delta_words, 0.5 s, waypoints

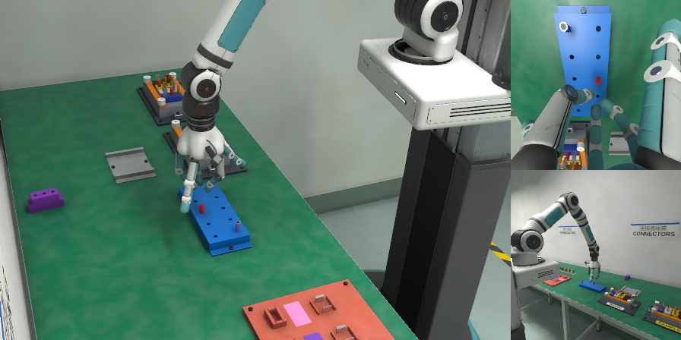R -92 792 1193, 0 100 1, -85 -1 53, 15, tips 0 -16 146, 111 -36 131, 9 12 146, -9 13 147, -110 -35 132. Base. Camera 884, 2 53 85, 100 -3 0

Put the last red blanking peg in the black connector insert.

R right 1 down 27 near 15 tipaway 0 open 1t500500500i501499498m500500500r500500500l497499497
